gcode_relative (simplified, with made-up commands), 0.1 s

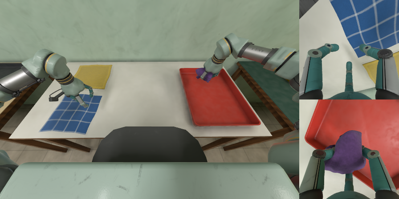R 606 -369 140, 26 -12 -96, -96 -11 -25, 25, tips 0 -25 146, 17 7 147, -16 9 147. L 418 361 130, 0 0 -100, 0 100 0, 60, tips 0 38 147, 33 -19 146, -33 -19 147. Base. Head 0 54. Camera 98 0 587, 58 0 -82, 0 -100 0

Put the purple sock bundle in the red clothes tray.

T1 G91 G1 X6.7 Y-22.9 Z-7.7 A0.1 B-1.0 C-0.9 S11.1
T2 G91 G1 X0.0 Y0.0 Z0.0 A0.0 B0.0 C0.0 S60.0
